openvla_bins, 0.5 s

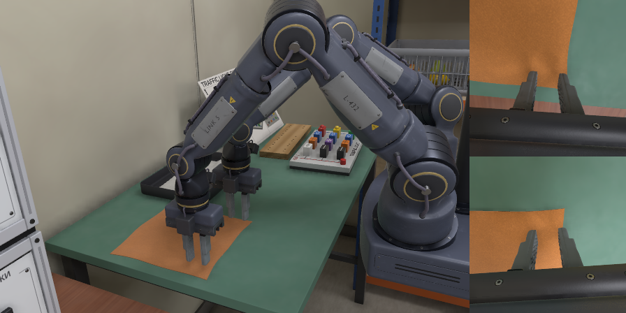R 9 141 1048, 4 93 37, 91 12 -40, 26. L -78 210 888, 4 93 36, 91 12 -40, 26. Base. Camera 550, -4 -93 -37

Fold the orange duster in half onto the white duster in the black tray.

81 113 147 128 125 126 103 85 113 146 128 124 127 109 128 128 128
